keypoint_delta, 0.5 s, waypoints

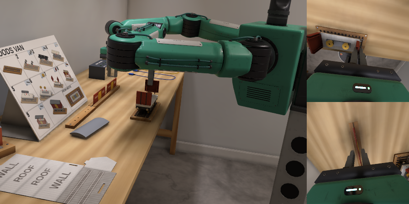R -160 376 1487, 0 100 0, 98 0 -19, 21. L 18 356 1329, 0 100 -1, 20 1 98, 4. Base. Camera 463, 3 32 95, 100 -8 0

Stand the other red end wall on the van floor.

R500500500 L498502500499500496501500504 B500500500
